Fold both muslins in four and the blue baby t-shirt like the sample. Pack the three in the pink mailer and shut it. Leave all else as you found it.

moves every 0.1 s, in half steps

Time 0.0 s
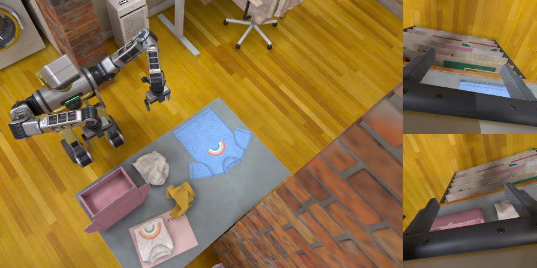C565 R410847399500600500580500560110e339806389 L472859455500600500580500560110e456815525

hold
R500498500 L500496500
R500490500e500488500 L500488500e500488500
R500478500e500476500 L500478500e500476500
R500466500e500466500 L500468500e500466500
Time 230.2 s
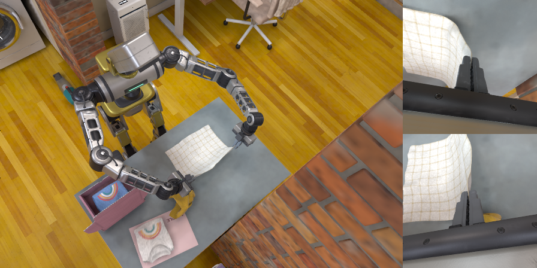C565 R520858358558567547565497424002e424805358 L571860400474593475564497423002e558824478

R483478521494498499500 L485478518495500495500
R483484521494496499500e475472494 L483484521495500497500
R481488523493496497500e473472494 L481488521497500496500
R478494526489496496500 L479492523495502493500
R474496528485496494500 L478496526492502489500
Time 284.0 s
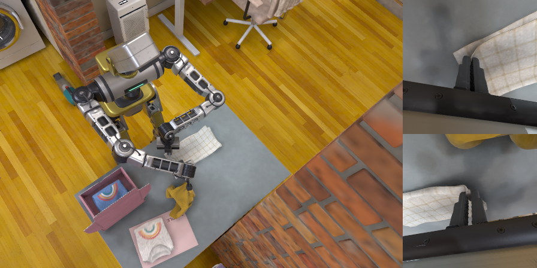C565 R503878375482592534415503448008e444813370 L490882396507599485600494504003e544829448

R505488503494502501500 L509468505479478497500
R505486505494502501500 L511468504477478497500
R507484505496504501500 L511468504477478497500
R509478505498510500500 L515466506481486497500e515486516
R513472504500514500500 L519464507484494498500e520480523
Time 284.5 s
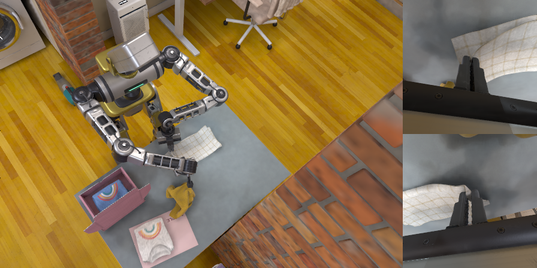C565 R505873376483594531412500452008e444809370 L493873397513594467597494523003e547826453

R517466504500516500500 L526460508482498499500e525480533
R519460505500516502500 L530458510482498499500
R521452503500516502500 L534456509482498501500
R523450503500516500500e512470512 L536454509482498501500
R521450503500516500500 L536456509484498498500
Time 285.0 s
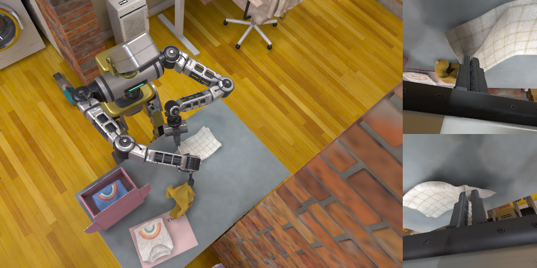C565 R510862377488593533406500466008e446804372 L501861400514587452597498526003e554821464

R516452502500518500500 L535456507484500498500
R512456500500522500500 L533458505490512499500
R510458501500528500500 L533458505496524501500
R508458501500530500500 L535458503500530500500
R508458501500532500500 L537458503500532500500
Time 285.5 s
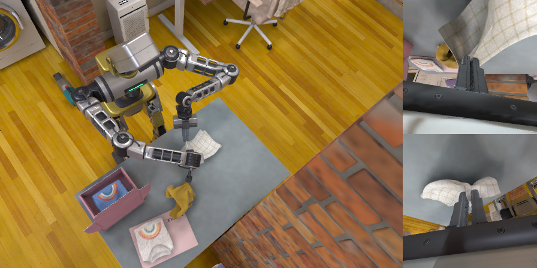C565 R514849377496594535401500488007e445798371 L511849401507583444599500512003e560815480

R506458501500532500500 L536458501500532500500
R506458501500532500500 L536460501500532500500
R506458499500532500500e483472492 L534460499500532500500
R506460501502530500500e483472494 L532460499500532500500
R504462501500530500500e483472494 L530460498500532500500
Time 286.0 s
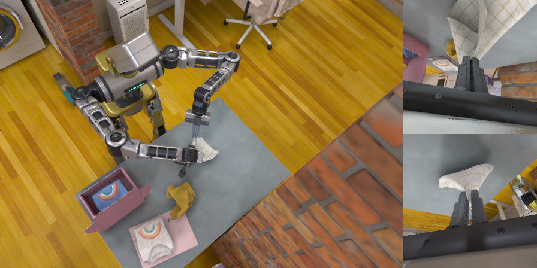C565 R516838378507594535402500518007e441791369 L520838401490582444598500482003e561810493

R502462502500530500500e483474494 L528462496500530500500
R502462502500530502500e484474498 L525462494500530500500
R502462502502530502500 L523464493500532498500
R501464504500530500500 L521464493500532498500
R501466504500530500500 L519464493500530500500
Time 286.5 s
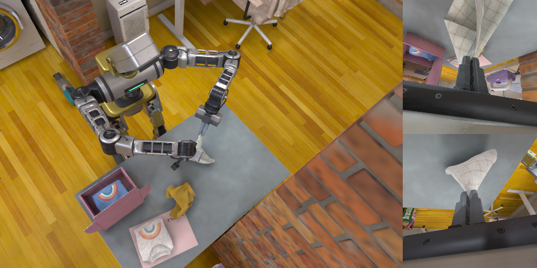C565 R516828378516594531411500546003e436784368 L527828400474583450589500454003e561808492

R499464504500532500500 L519464491500530500500
R499464506500530500500 L519466491500532500500
R497466507500530500500 L519466491500532500500e498486470
R497466509500530500500 L517468491500530500500e497484468
R497468509500530500500 L517468491500530498500
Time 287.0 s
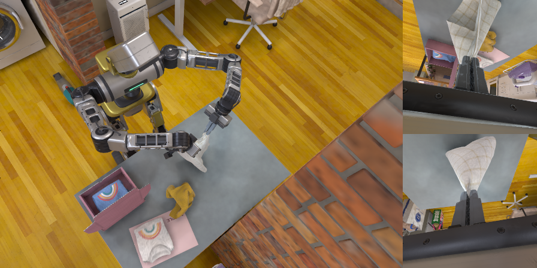C565 R516818380524594525428500570003e431776368 L532818398460582460572500430003e561804484

R497468509502530500500 L517470489500530498500
R495468509502530500500e481468509 L514468488500530500500
R493470509500528500500 L510470488500528500500
R495480507500518500500 L507482493500516500500
hold
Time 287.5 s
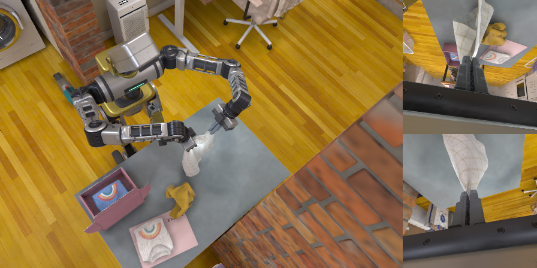C565 R515811382530594519448500585003e427769370 L536810395452582470552500415003e559801474

L500502500500500500500
R502500500500500500500
R500500500 L500500500
hold
hold
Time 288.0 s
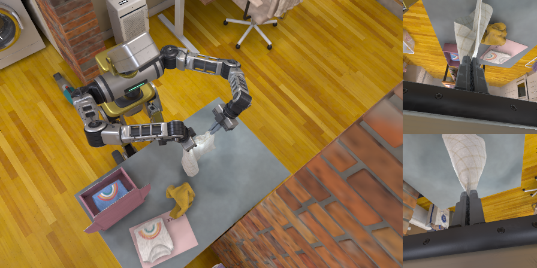C565 R515811382530593519448500585003e427769370 L536811395451582470552500415003e559801474

hold
hold
hold
hold
hold
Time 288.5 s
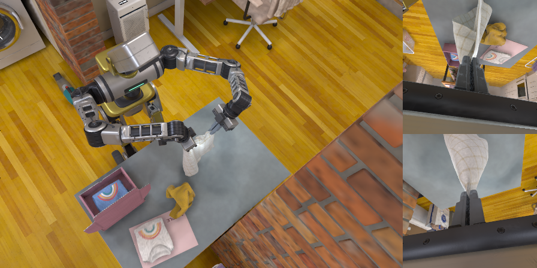C565 R515811382530593519448500585003e427769370 L536811395452582470552500415003e559801474

hold
hold
hold
hold
hold
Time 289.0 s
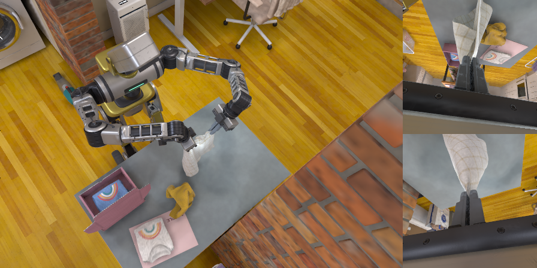C565 R515811382530593519448500585003e427769370 L536811395452582470552500415003e559801474

hold
hold
hold
hold
hold
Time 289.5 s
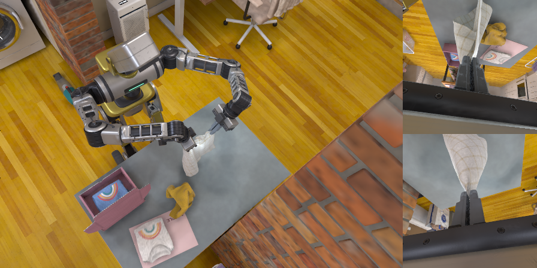C565 R515811382530593519448500585003e427769370 L536811395452582470552500415003e559801474

hold
hold
hold
hold
hold
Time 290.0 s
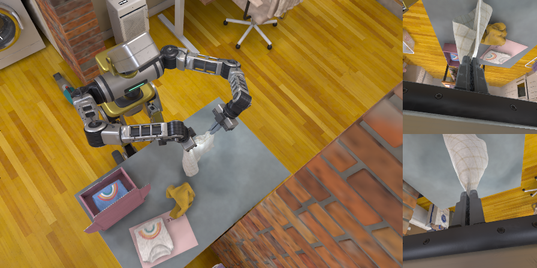C565 R515811382530593519448500585003e427769370 L536811395452582470552500415003e559801474

hold
hold
hold
hold
hold
hold
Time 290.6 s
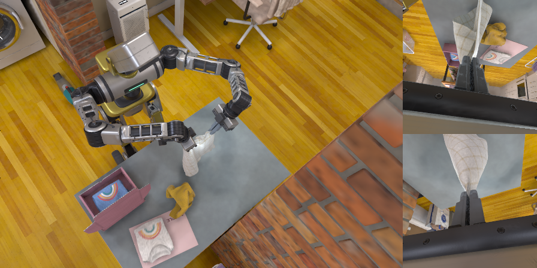C565 R515811382530593519448500585003e427769370 L536811395452582470552500415003e559801474

R505502509502504490500 L495486497499494496500
R509504517507508477500 L491470495501486492500
R507504519510510472500 L487462496501484490500
R507502517510510472500 L487466496501484492500
R506502515510510472500 L489468496501484492500
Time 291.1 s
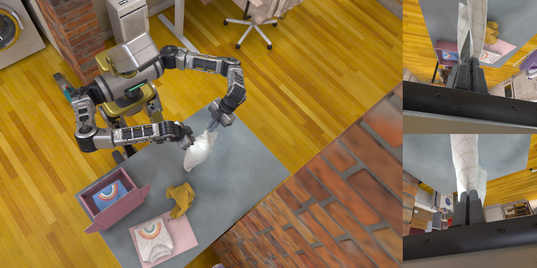C565 R517812386551583521455505589003e419771365 L533803394461586465562496422003e558797473

R502502514510510472500 L489468496499484492500
R500500512508510473500e457504486 L487468496499484492500e494470501
R499500510508510473500e460502490 L490470498501484492500
R497500509510510472500 L492470499501484492500
R497502507510510474509 L490470498499482492500
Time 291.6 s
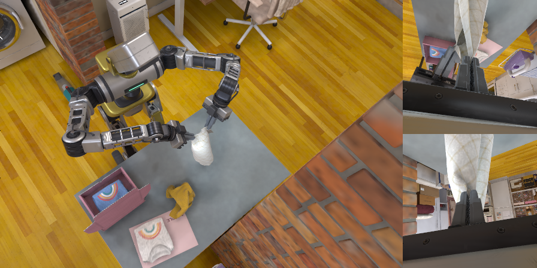C565 R517812389573565522466507594005e407774361 L530794393474588460573491433003e557789472

R495502505507508479500 L490470498499482492500
R492500503505506481512 L490472498501484490500
R490500501506506483500 L492474499501484490500
R486500498504506485500 L491476497501484492500
R475504498506506483500 L492480499499486494500
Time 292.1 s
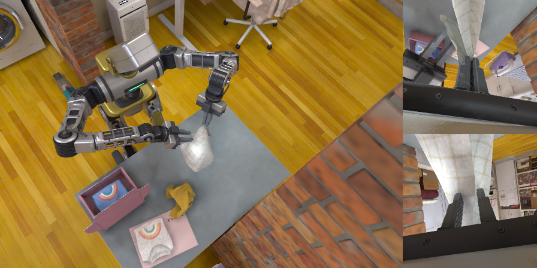C565 R514812390584551520473508596024e400773360 L528787393488590457582485445003e554782470

R465510495507506481500 L494484499499490496500
R455516495508506483500e443534486 L494486499499494496500
R449520495506506483500e437580471 L494488499501494496500
R448528492505506481500e433604472 L496492499501494496500
R448530493505506479500e431610482 L496494499500494498500
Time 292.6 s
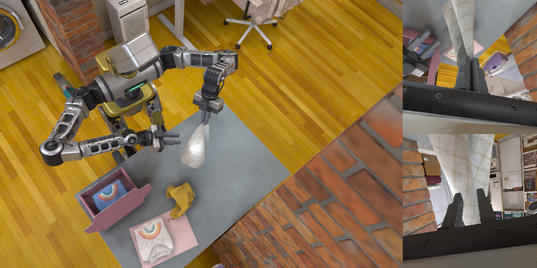C565 R501818388592534517479506598024e384787356 L526784392494590457585482450003e552779469

R455534497507506481500e438614493 L498496500500496498500
R461536498505508481500e446610504 L500498500e498494500
R465542499505508481500
R470548502505506481500
R474552502506506483500e460592528
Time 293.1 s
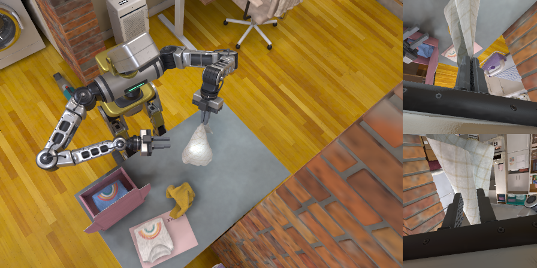C565 R491829388598516512487503599024e369816358 L526784392495590457585481451003e552778469

R476554504506506483500e465586536
R479554505506506483500e466584541
R483556507504504485500e469586549
R485556506504504485500e472586559
R488544504504504489500e477568552
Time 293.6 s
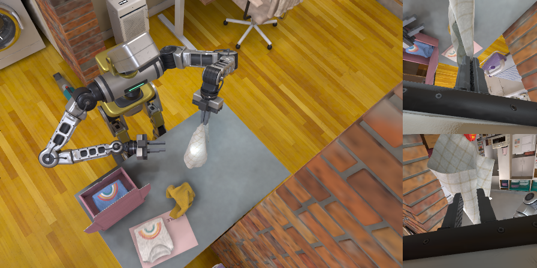C565 R486843389600501508492500600024e361839370 L526784392495590457585481451003e552778469

R494524503e490534528
Re497508507
R500500500
hold
hold
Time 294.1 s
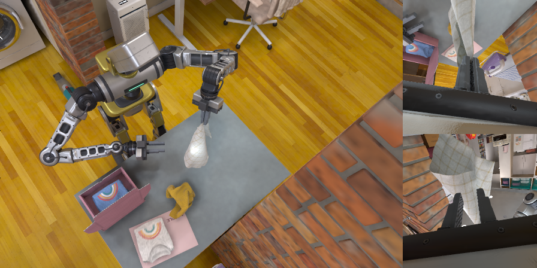C565 R485844390600500508492500600024e359843374 L526784392495590457585481451003e552778469

hold
hold
hold
hold
hold
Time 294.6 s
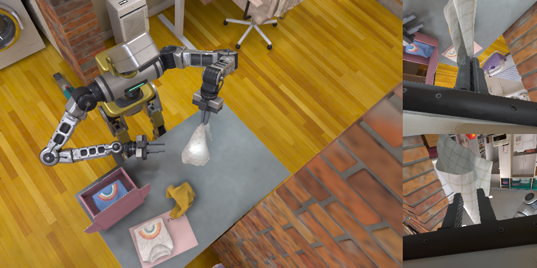C565 R485844390600500508492500600024e359843373 L526784392495590457585481451003e552778469

hold
hold
hold
hold
hold
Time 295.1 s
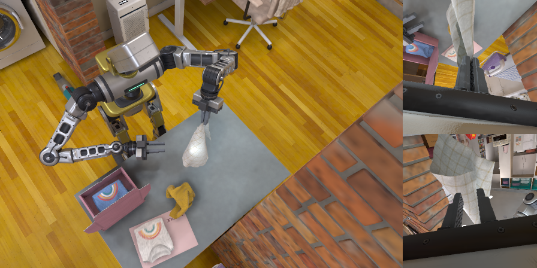C565 R485844390600500508492500600024e359843373 L526784392495590457585481451003e552778469

hold
hold
hold
hold
hold
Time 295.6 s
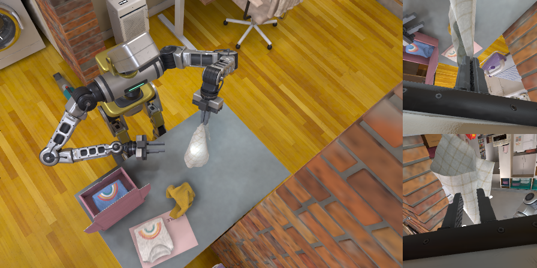C565 R485844390600500508492500600024e359843373 L526784392495590457585481451003e552778469

hold
hold
hold
hold
hold
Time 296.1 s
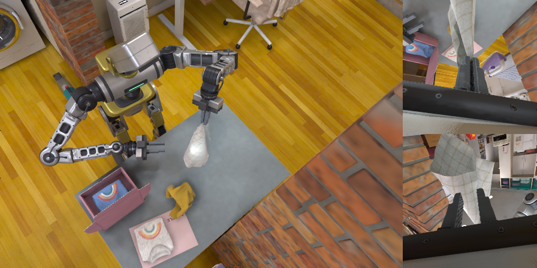C565 R485844390600500508492500600024e359843373 L526784392495590457585481451003e552778469

hold
hold
hold
hold
hold
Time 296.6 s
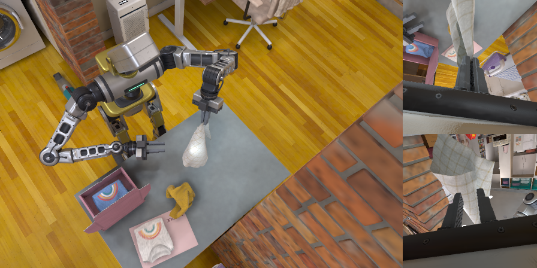C565 R485844390600500508492500600024e359843373 L526784392495590457585481451003e552778469

hold
hold
hold
hold
hold
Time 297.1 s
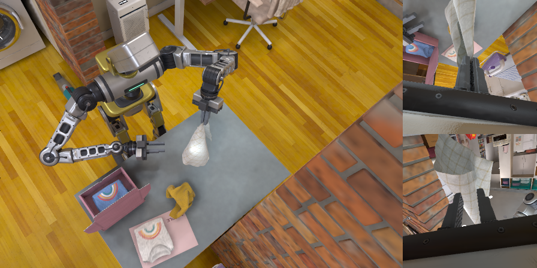C565 R485844390600500508492500600024e359843373 L526784392495590457585481451003e552778469

hold
hold
hold
hold
hold
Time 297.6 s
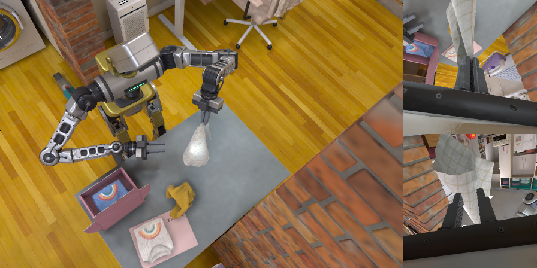C565 R485844390600500508492500600024e359843373 L526784392495590457585481451003e552778469

hold
hold
hold
hold
hold
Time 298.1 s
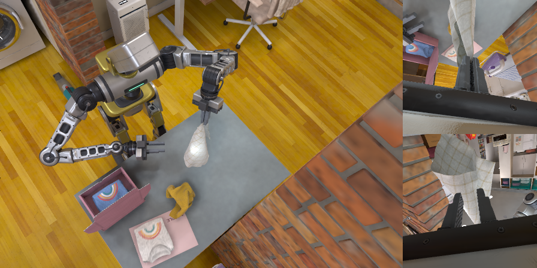C565 R485844390600500508492500600024e359843373 L526784392495590457585481451003e552778469

hold
hold
hold
hold
hold
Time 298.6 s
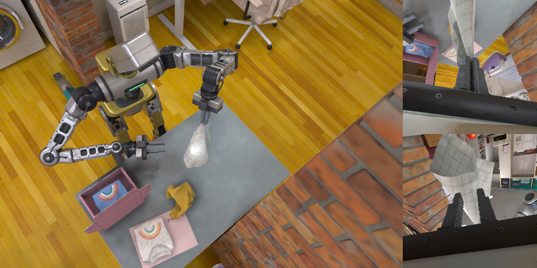C565 R485844390600500508492500600024e359843373 L526784392495590457585481451003e552778469

hold
hold
hold
hold
hold
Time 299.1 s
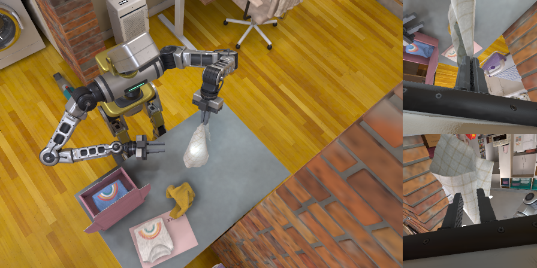C565 R485844390600500508492500600024e359843373 L526784392495590457585481451003e552778469

hold
hold
hold
hold
hold
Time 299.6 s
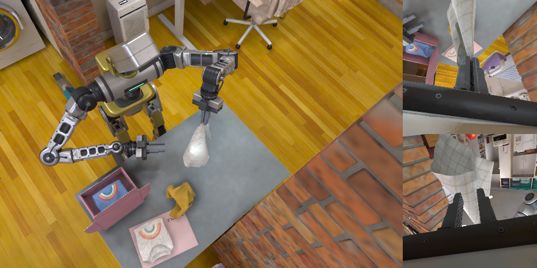C565 R485844390600500508492500600024e359843373 L526784392495590457585481451003e552778469

hold
hold
hold
hold
hold
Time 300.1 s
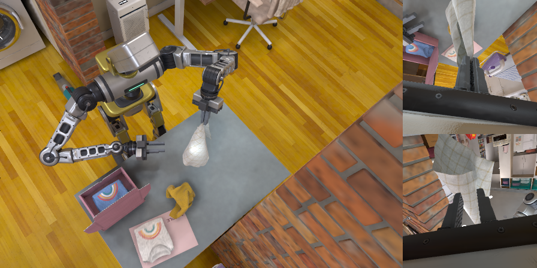C565 R485844390600500508492500600024e359843373 L526784392495590457585481451003e552778469

hold
hold
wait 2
L506498497493502491500
L512494496485506482500
L514492496482508476500
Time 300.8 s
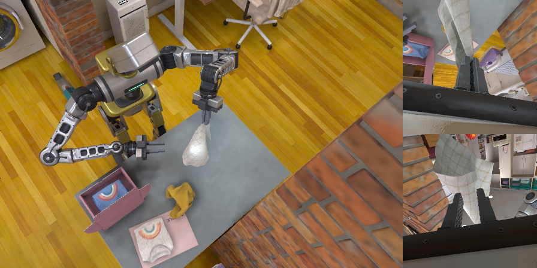C565 R485844390600500508492500600024e359843373 L528783392502587451582470451003e553778470

L513494494482508476500
L513494494482508476500
L515494494483508478500
L515494494483508478500
L513494494482506476500
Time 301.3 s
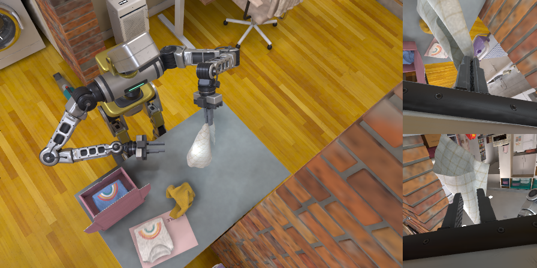C565 R485844390600500508492500600024e359843373 L532781390516575436569445452003e555780475

L513494494482506476500
L513496494483508478500
L516496496483508478500
L516494496482508476500
L513494494482508476500
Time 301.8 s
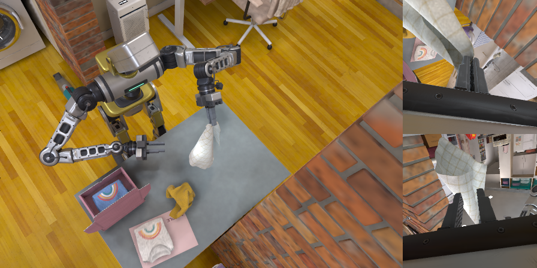C565 R485844390600500508492500600024e359843373 L535780388525559423551425459003e557784481

L511494494485506480500
L508496497490504487500
hold
hold
hold
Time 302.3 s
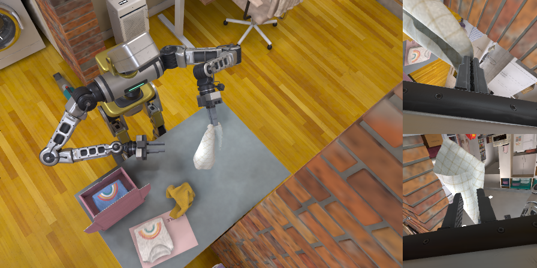C565 R485844390600500508492500600024e359843373 L537779388528552419544418463003e558786483

hold
hold
hold
hold
hold
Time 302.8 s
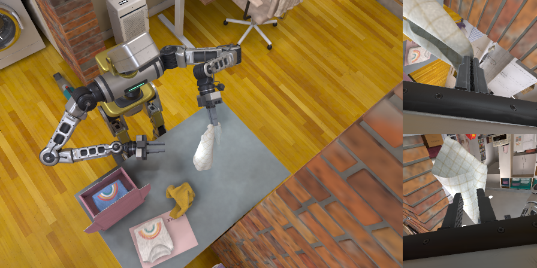C565 R485844390600500508492500600024e359843373 L537779388528552419544419463003e558786483

hold
hold
hold
hold
hold
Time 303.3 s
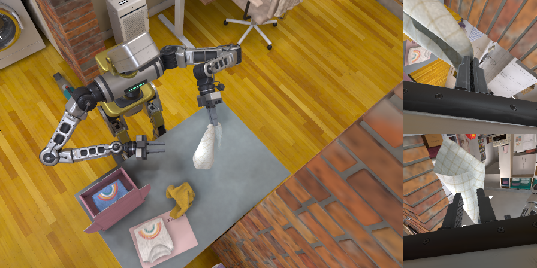C565 R485844390600500508492500600024e359843373 L537779388528552419544419463003e558786483

hold
hold
hold
hold
hold
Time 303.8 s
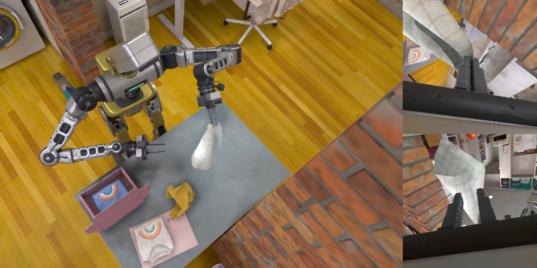C565 R485844390600500508492500600024e359843373 L537779388528552419544419463003e558786483

hold
hold
hold
hold
hold
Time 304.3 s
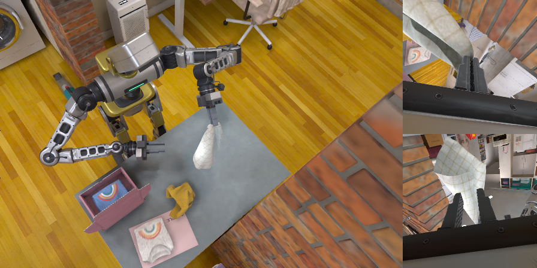C565 R485844390600500508492500600024e359843373 L537779388528552419544419463003e558786483

hold
hold
hold
hold
hold
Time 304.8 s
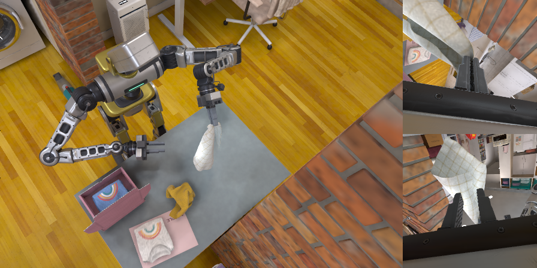C565 R485844390600500508492500600024e359843373 L537779388528552419544419463003e558786483

hold
hold
hold
hold
hold
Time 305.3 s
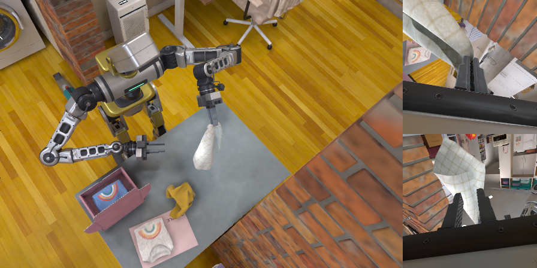C565 R485844390600500508492500600024e359843373 L537779388528552419544419463003e558786483

hold
hold
hold
hold
hold
